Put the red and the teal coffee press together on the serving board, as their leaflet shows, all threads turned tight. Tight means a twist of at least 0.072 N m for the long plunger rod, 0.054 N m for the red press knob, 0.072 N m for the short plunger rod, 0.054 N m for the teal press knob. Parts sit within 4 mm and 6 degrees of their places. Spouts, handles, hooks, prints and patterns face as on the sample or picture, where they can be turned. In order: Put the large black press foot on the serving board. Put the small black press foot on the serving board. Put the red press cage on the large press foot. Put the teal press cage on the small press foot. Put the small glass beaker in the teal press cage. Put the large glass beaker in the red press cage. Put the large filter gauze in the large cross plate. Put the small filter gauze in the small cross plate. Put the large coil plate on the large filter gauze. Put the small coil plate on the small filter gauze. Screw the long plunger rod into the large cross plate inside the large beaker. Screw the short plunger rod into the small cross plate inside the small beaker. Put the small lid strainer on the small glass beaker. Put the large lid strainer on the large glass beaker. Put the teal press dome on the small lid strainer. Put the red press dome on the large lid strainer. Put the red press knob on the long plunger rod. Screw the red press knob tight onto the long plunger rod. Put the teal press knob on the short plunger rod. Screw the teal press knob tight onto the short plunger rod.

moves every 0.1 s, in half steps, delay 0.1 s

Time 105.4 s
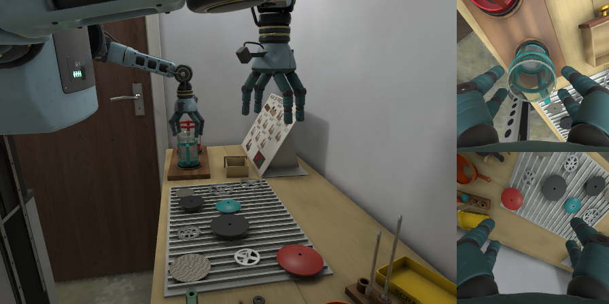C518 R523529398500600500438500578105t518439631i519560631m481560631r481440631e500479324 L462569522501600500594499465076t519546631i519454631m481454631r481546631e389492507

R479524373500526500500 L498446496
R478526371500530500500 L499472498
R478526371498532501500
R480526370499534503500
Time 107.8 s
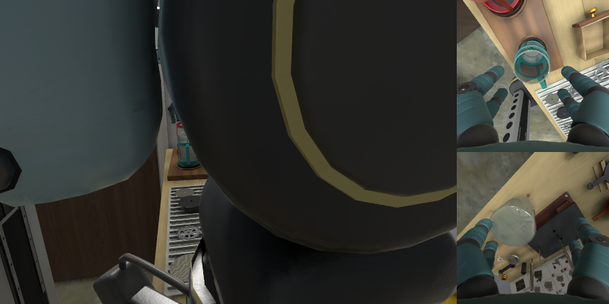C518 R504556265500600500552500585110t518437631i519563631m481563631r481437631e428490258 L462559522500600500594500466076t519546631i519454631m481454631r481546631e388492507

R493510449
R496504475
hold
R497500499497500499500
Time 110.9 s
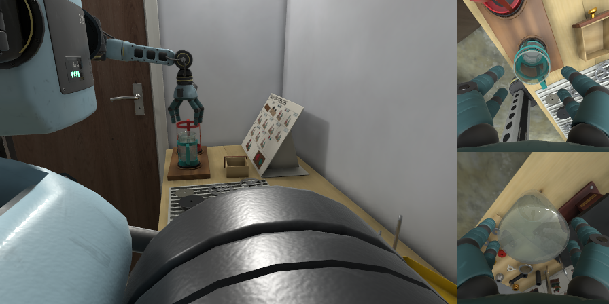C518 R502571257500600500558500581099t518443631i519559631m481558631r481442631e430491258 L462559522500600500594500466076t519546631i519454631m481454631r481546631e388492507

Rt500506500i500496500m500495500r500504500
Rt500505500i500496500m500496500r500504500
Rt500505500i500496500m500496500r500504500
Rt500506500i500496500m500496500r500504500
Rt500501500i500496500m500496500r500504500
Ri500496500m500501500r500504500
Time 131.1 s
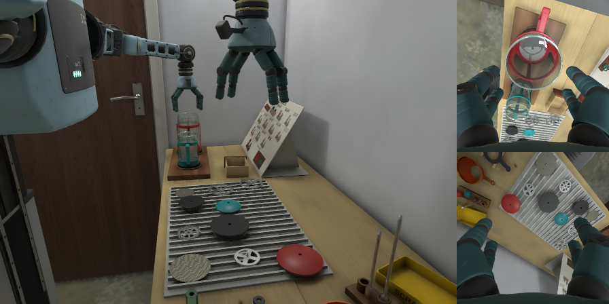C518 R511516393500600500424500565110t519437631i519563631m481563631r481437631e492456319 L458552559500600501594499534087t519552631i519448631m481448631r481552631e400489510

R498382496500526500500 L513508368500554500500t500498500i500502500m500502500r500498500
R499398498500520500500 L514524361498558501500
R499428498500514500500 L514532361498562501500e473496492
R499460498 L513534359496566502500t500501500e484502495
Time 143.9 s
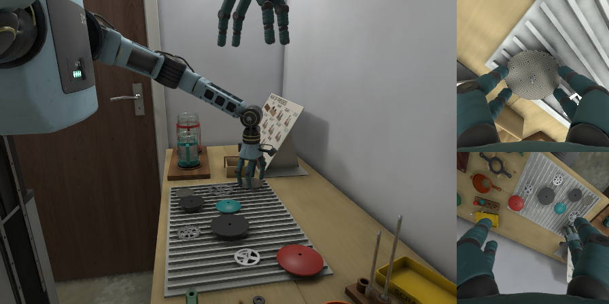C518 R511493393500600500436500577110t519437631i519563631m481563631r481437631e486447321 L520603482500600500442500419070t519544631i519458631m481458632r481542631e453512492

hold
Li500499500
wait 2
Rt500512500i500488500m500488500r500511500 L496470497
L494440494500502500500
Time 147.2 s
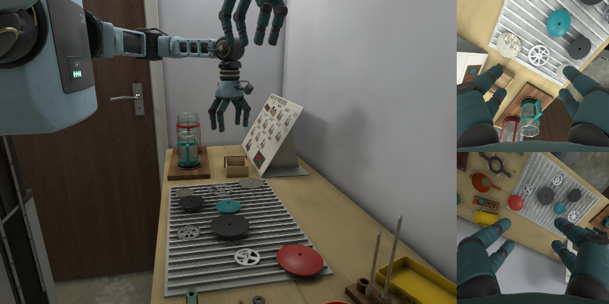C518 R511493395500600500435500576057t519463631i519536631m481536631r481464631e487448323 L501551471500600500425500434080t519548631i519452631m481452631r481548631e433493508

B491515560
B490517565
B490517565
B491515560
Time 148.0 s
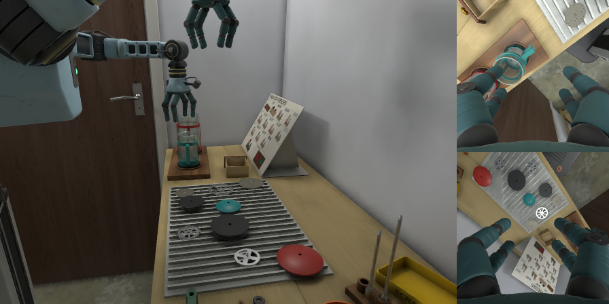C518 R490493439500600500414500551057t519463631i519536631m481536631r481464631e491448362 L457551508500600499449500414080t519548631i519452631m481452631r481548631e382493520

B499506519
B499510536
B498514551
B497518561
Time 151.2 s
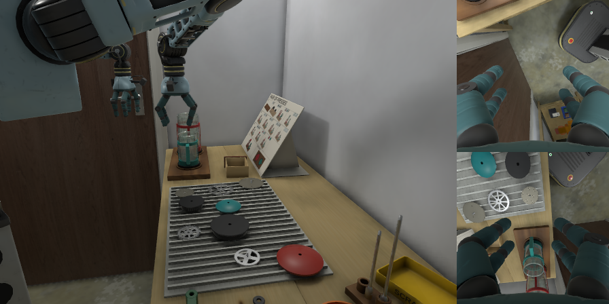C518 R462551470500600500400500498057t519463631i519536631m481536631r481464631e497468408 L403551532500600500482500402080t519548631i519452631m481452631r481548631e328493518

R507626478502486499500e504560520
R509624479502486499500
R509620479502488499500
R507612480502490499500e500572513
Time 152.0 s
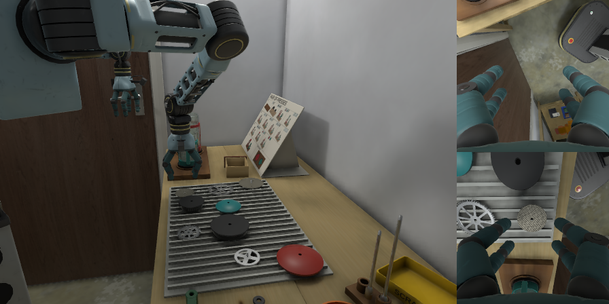C518 R465591464500600500401500484057t519463631i519537631m481536631r481464631e498490412 L403551532500600500482500402080t519548631i519452631m481452631r481548631e328492518

hold
R499500498
hold
hold
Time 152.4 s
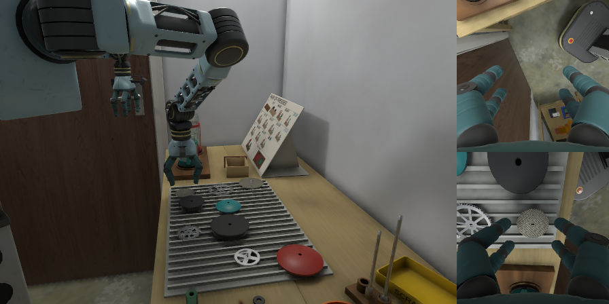C518 R465594464500600500401500483057t519463631i519537631m481536631r481464631e498492412 L403551532500600500482500402080t519548631i519452631m481452631r481548631e328492518

hold
hold
R500498500
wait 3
R499508503502502499500
R500516504
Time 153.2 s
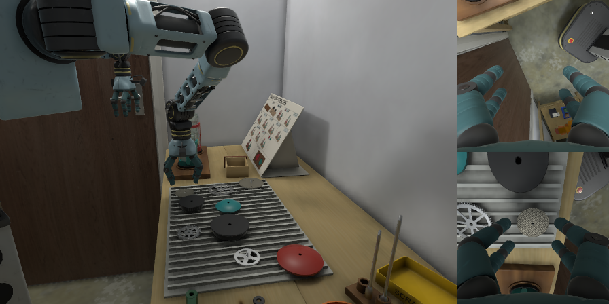C518 R465594464500600500401500483057t519463631i519537631m481536631r481464631e498492412 L403551532500600500482500402080t519548631i519452631m481452631r481548631e328492518

R500522504501502497500
R499524503
R498526501
R499530498e495528503
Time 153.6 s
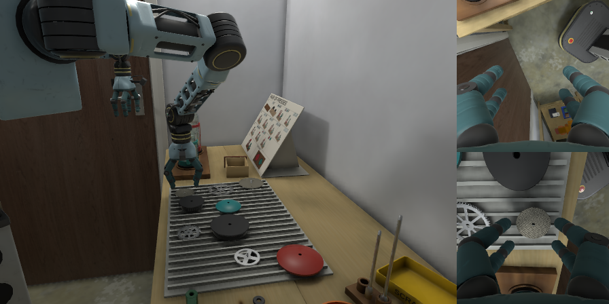C518 R465597465501600500401501484057t519463631i519537631m481536631r481464631e497495414 L403551532500600500482500402080t519548631i519452631m481452631r481548631e328492518

R501530497e496534500
R501528497e496534497
R501518497e498524496
hold
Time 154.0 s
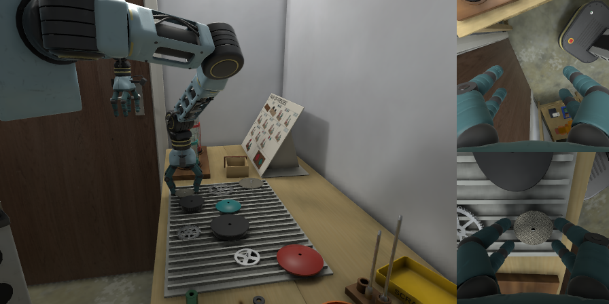C518 R465603465501600500401501484057t519463631i519537631m481536631r481464631e496500414 L403551532500600500482500402080t519548631i519452631m481452631r481548631e328492518

hold
R499500498
hold
hold
Rt500512500i500488500m500488500r500512500
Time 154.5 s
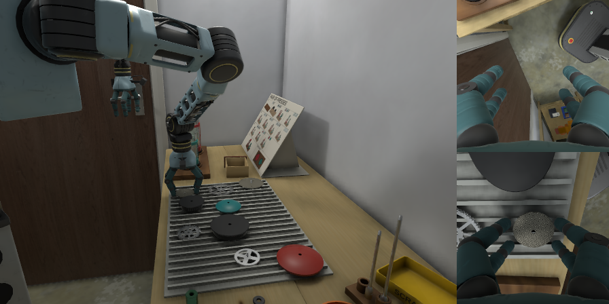C518 R465604465501600500401501484057t519463631i519537631m481536631r481464631e496501414 L403551532500600500482500402080t519548631i519452631m481452631r481548631e328492518

hold
Rt500512500i500488500m500488500r500512500
Rt500512500i500487500m500488500r500512500
Rt500502499i500497499m500497499r500503499
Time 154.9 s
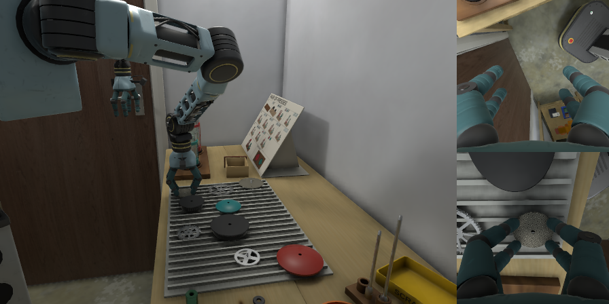C518 R465604465501600500401501484035t519475632i519526632m481526631r481475631e496501414 L403551532500600500482500402080t519548631i519452631m481452631r481548631e328492518

Rt500505498i500492497m500492498r500505498
Rt500510497i500485495m500485496r500512496
Rt500510498i500485496m500486496r500513496
Rt500502501i500498501m500498501r500502501
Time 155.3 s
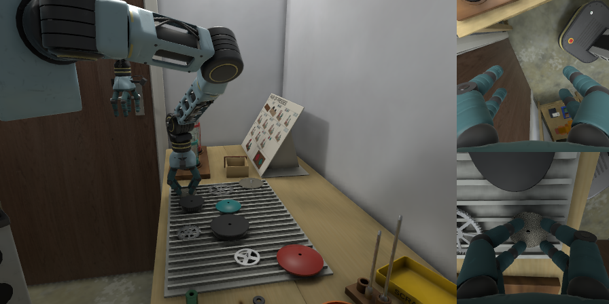C518 R465604465501600500401501484015t519484629i519515629m481515629r481485629e496501414 L403551532500600500482500402080t519548631i519452631m481452631r481548631e328492518

Rm500503502r500496502
Rt500501500i500499500m500498500r500501500
Rt499500500i500500501m500500501r500499501
Rt500503499i500495499m500495499r500505499
Rt500499501i500502501m500502501r500498501
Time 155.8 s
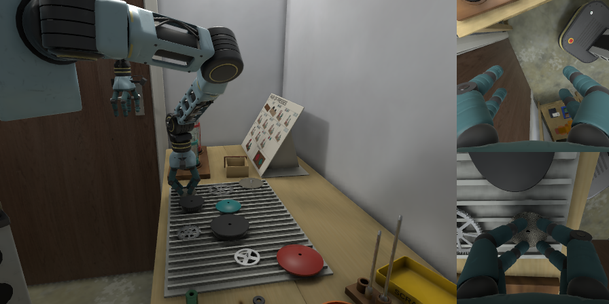C518 R465604465501600500401501484011t519485630i519512629m481512630r481487629e496501414 L403551532500600500482500402080t519548631i519452631m481452631r481548631e328492518

hold
Rt500491502i500510502m500510502r500490502
Rt500483501i500519502m500519502r500482502
Rt500480500i500521501m500522501r500479501
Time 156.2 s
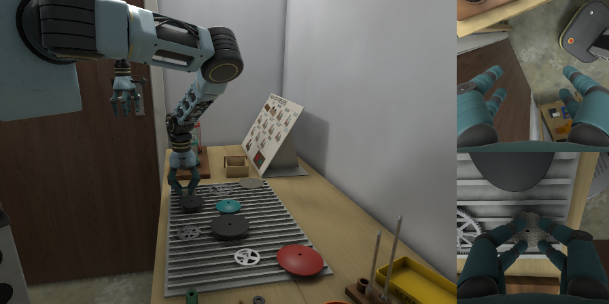C518 R465604465501600500401501484020t519481631i519517631m481517631r481482631e496501414 L403551532500600500482500402080t519548631i519452631m481452631r481548631e328492518

Rt500484499i500517500m500518500
Rt500490499m500509499r500490499
Rt500498500i500504499r500494499
Rr500498499
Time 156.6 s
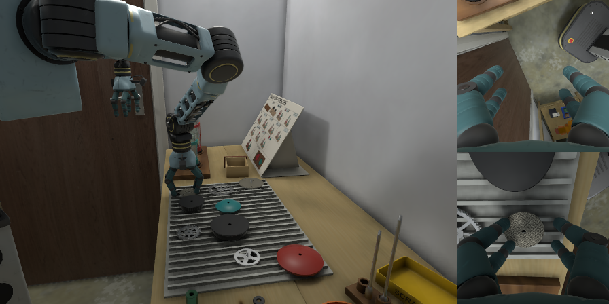C518 R465604465501600500401501484058t519462631i519536631m481536631r481464631e496501414 L403551532500600500482500402080t519548631i519452631m481452631r481548631e328492518

Rr500500501
Rt500501500r500501500
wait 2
R501478497
R501456497
R499444498
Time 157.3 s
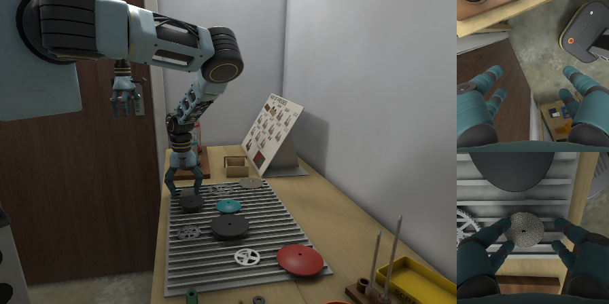C518 R465603465501600500401501484057t519463631i519536631m481536631r481464631e496501414 L403551532500600500482500402080t519548631i519452631m481452631r481548631e328492518

R498448496499498503500
R501464497
R501482497
R501494497500500500500
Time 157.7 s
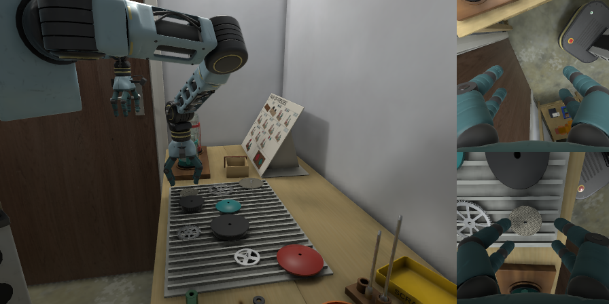C518 R465594465500600500401500483057t519463631i519536631m481536631r481464631e498496411 L403551532500600500482500402080t519548631i519452631m481452631r481548631e328492518

R499498498
hold
hold
R508506498
R515512499
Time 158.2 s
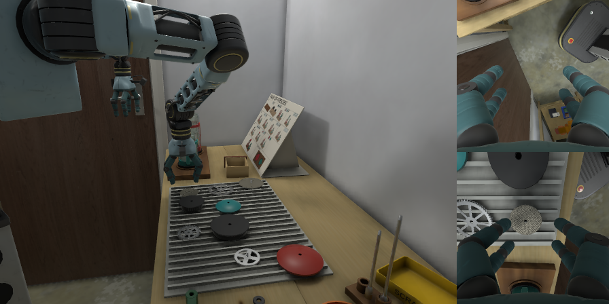C518 R465594465500600500401500483057t519463631i519536631m481536631r481464631e498495411 L403551532500600500482500402080t519548631i519452631m481452631r481548631e328492518

R518516499
R516516500
R512516501
R506516499
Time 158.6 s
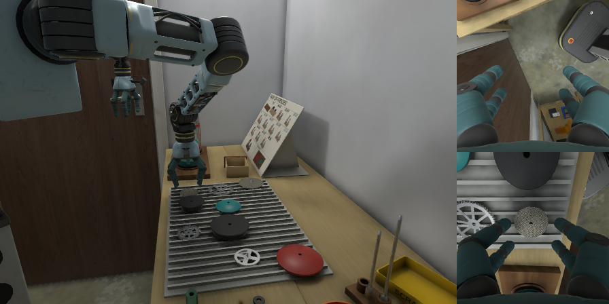C518 R468597466500600500401500483057t519463631i519536631m481536631r481464631e498497411 L403551532500600500482500402080t519548631i519452631m481452631r481548631e328492518

R504520498
R501526497
R501530497
R501530497
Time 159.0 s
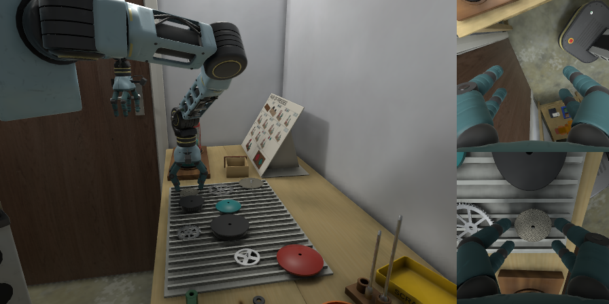C518 R469600466500600500401500484057t519463631i519536631m481536631r481464631e498499411 L403551532500600500482500402080t519548631i519452631m481452631r481548631e328492518

R499520498
hold
hold
hold
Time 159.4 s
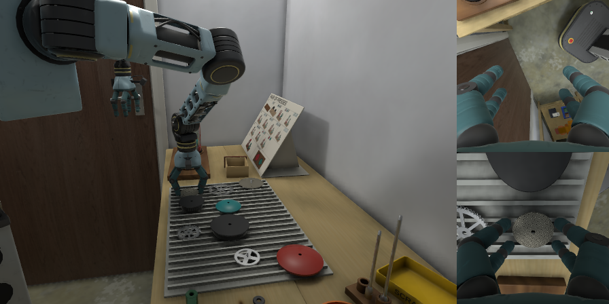C518 R469604466500600500401500483057t519463631i519536631m481536631r481464631e497502412 L403551532500600500482500402080t519548631i519452631m481452631r481548631e328492518

Rt500506500i500494500m500494500r500506500
Rt500512500i500488500m500488500r500512500
Rt500512500i500488500m500488500r500512500
Rt500512500i500488500m500488500r500512500
Rt500511500i500488500m500488500r500512500
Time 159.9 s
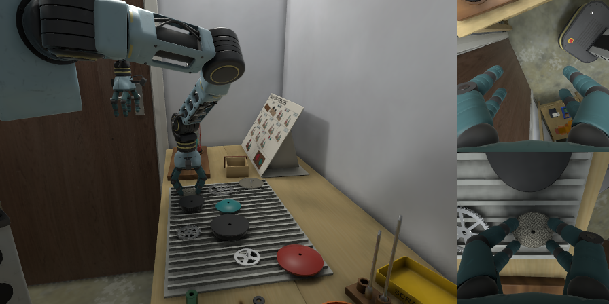C518 R469604466500600500401500483035t519475631i519526631m481526631r481474631e497502412 L403551532500600500482500402080t519548631i519452631m481452631r481548631e328492518

Rt500502499i500497499m500495499r500503499
Rt500506498i500492498m500489497r500508498
Ri500494498
Ri500495499m500494498r500505499
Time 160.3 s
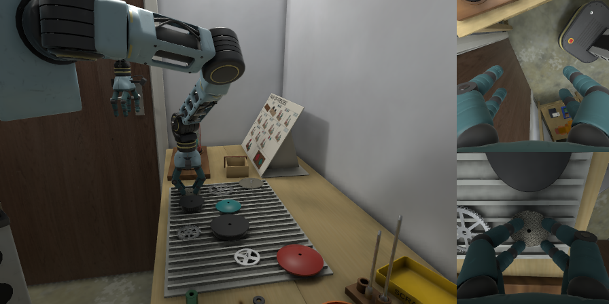C518 R469604466500600500401500483020t519482630i519518630m481517630r481483630e497502412 L403551532500600500482500402080t519548631i519452631m481452631r481548631e328492518

Rt500502500
Rt500501502i500500502m500501502r500500502
Rt500500501i500499501m500500501r500501501
Rt500503499i500494499m500494499r500506499
Rt500500501i500500501m500501501r500499501
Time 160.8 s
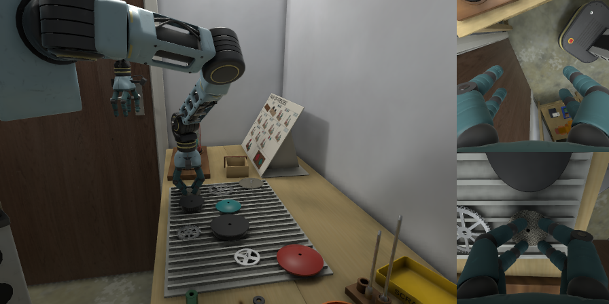C518 R469604466500600500401500483014t519485631i519515631m481515630r481486631e497501412 L403551532500600500482500402080t519548631i519452631m481452631r481548631e328492518

Rt500499501i500502501m500502501r500498501
hold
hold
Rt500490500i500509500m500508500r500492500
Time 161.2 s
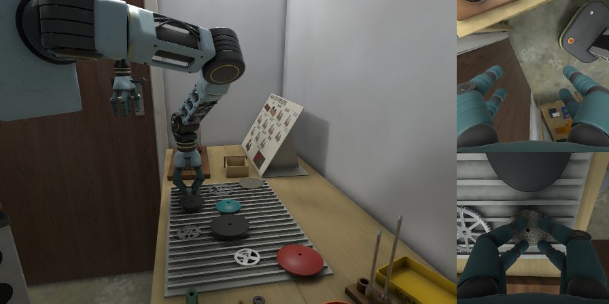C518 R468604466500600500401500483012t519486631i519514631m481514631r481486631e497501412 L403551532500600500482500402080t519548631i519452631m481452631r481548631e328492518

Rt500476499i500524499m500520500r500480500
Rt500472498i500528498m500520500r500476499
Rt500477498i500520499r500477499
Rt500496500i500505500r500483498
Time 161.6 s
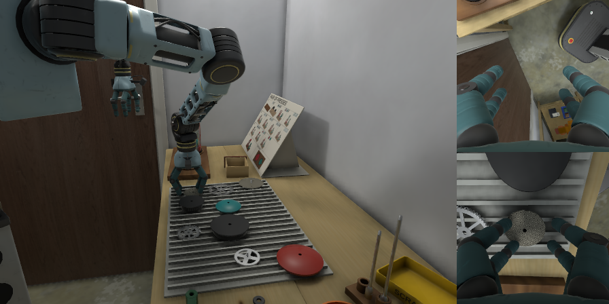C518 R469604466500600500401500483060t519461630i519537630m481532631r481467631e497502412 L403551532500600500482500402080t519548631i519452631m481452631r481548631e328492518

R499498498t500505501i500498501r500496500
Rt500507501i500496501r500504501
Rt500504501r500506501
hold
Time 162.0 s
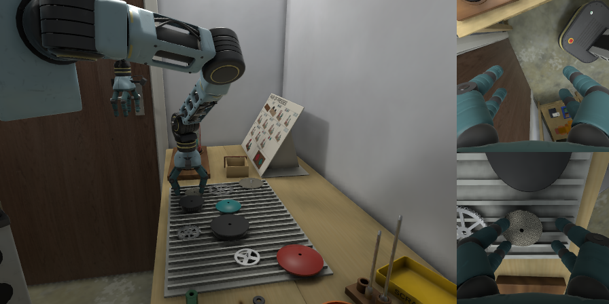C518 R468604466500600500401500483059t519462631i519537631m481536631r481460631e497502412 L403551532500600500482500402080t519548631i519452631m481452631r481548631e328492518

hold
hold
Rr500501500
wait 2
R501478497
R501456497
R501444497
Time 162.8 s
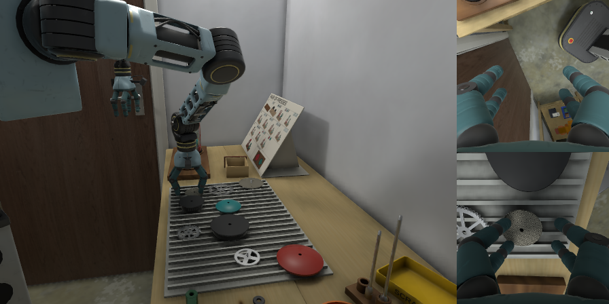C518 R468603466500600500401500483057t519463631i519536631m481536631r481463631e497501412 L403551532500600500482500402080t519548631i519452631m481452631r481548631e328492518

R501448497
R501466497
R499482498
R499494498
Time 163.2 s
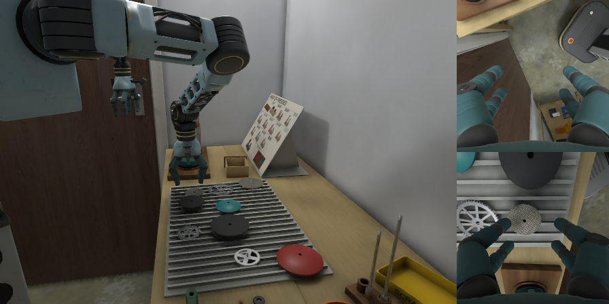C518 R469594466500600500401500483057t519463631i519536631m481536631r481463631e499496410 L403551532500600500482500402080t519548631i519452631m481452631r481548631e328492518

hold
hold
R510506497
R519510497
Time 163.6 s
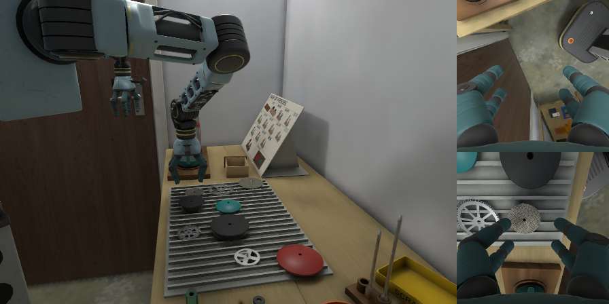C518 R469594466500600500401500483057t519463631i519536631m481536631r481463631e499496410 L403551532500600500482500402080t519548631i519452631m481452631r481548631e328492518

R521516498
R520516499
R514516497
R510516497
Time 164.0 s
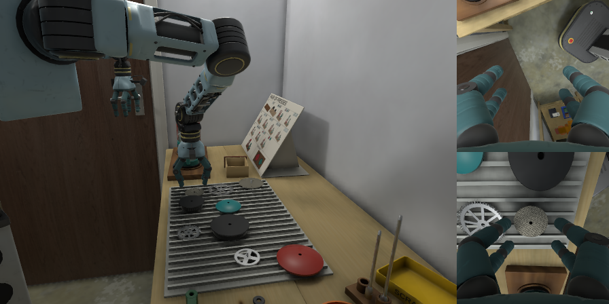C518 R472597466500600500401500483057t519463631i519536631m481536631r481463631e499497409 L403551532500600500482500402080t519548631i519452631m481452631r481548631e328492518

R505522497
R502526499
R499530498
R499528498
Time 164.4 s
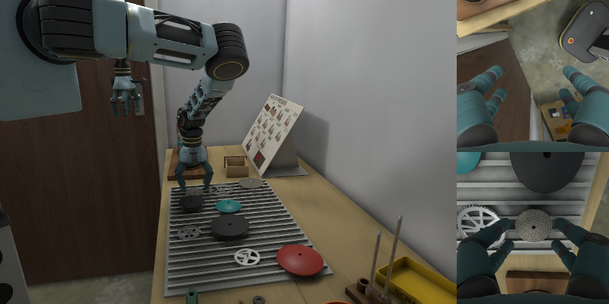C518 R473601466500600500401500483057t519463631i519536631m481536631r481463631e499499409 L403551532500600500482500402080t519548631i519452631m481452631r481548631e328492518

R498518496
hold
R499502498
hold
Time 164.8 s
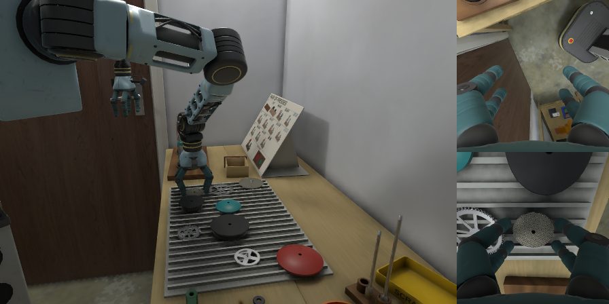C518 R473604466500600500401500483057t519463631i519536631m481536631r481463631e498502410 L403551532500600500482500402080t519548631i519452631m481452631r481548631e328492518

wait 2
Rt500512500i500488500m500488500r500512500
hold
Rt500512500i500488500m500488500r500512500
Rt500513500i500487500m500488500r500512500
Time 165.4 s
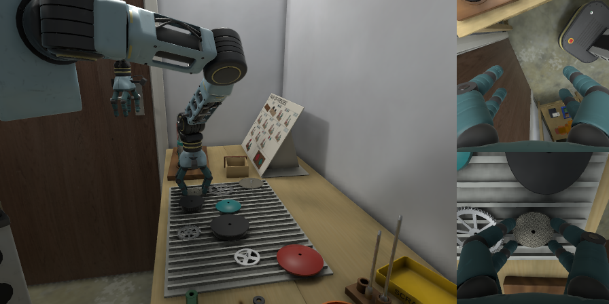C518 R473604466500600500401500483041t519472631i519529631m481528631r481471631e498502410 L403551532500600500482500402080t519548631i519452631m481452631r481548631e328492518

Rt500502500i500497500m500498500r500503500
Rt500505498i500494498m500494498r500504498
Rt500507496i500489496m500494497r500505497
Rt500508498i500488497m500492498r500507498
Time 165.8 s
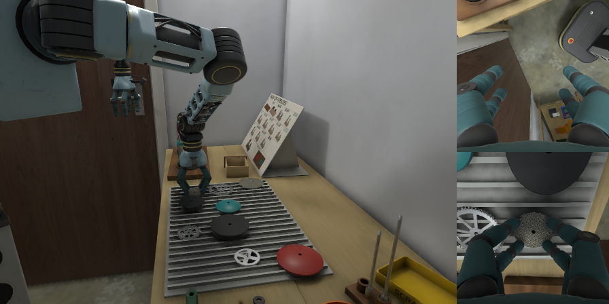C518 R473604466500600500401500483033t519476632i519525632m481522631r481479631e498502410 L403551532500600500482500402080t519548631i519452631m481452631r481548631e328492518

Ri500494498m500495499r500504499
Ri500498500m500498500r500502500
Rt500501501i500500502m500500502r500500502
Rt500501501
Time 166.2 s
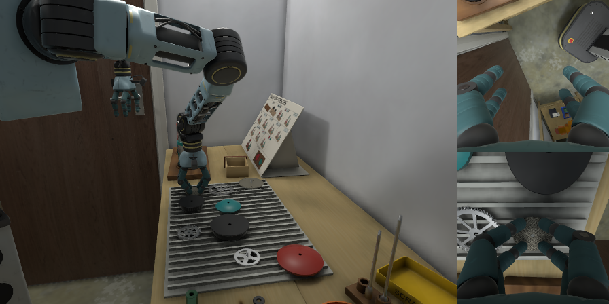C518 R473604466500600500401500483015t519484630i519515630m481515630r481484630e498502410 L403551532500600500482500402080t519548631i519452631m481452631r481548631e328492518

Rt500499501i500501501m500501501r500499501
Rt500504499i500495498m500494498r500505498
R501500497t500508497i500489496m500489496r500511496
Rt500506498i500491497m500492497r500509497
R499498498t500493501i500506501m500506501r500494501
Rt500479502i500523503m500523503r500478503
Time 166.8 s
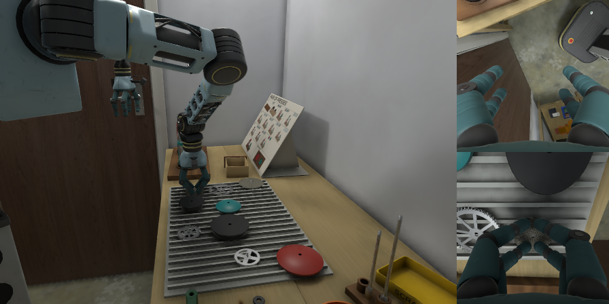C518 R473604466500600500401500483001t519490629i519508628m481508628r481492628e498502410 L403551532500600500482500402080t519548631i519452631m481452631r481548631e328492518

Rt500475502i500528503m500527503r500473503
hold
Rt500492500m500511500
hold
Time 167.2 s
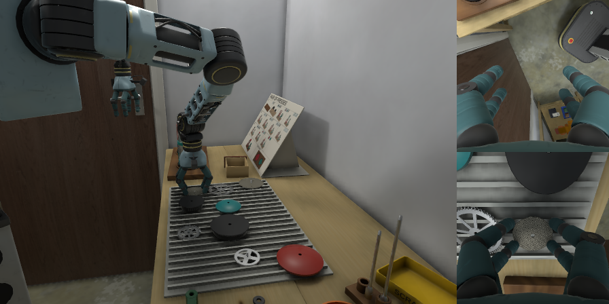C518 R473604466500600500401500483050t519466631i519532631m481531631r481468631e498502410 L403551532500600500482500402080t519548631i519452631m481452631r481548631e328492518

hold
hold
hold
R501478497
R501458497
